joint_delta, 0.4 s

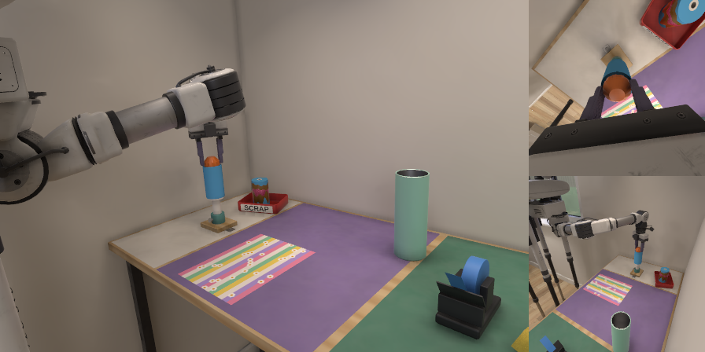R joints 36 102 -88 86 -78 93 0, 800 78 1016, 0 0 -100, 77 -63 0, 46. Torso joints 657. Base. Camera -19 -624 1232, 82 52 -25, 52 -85 -7

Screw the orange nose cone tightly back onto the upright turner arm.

R502522478504524481983490
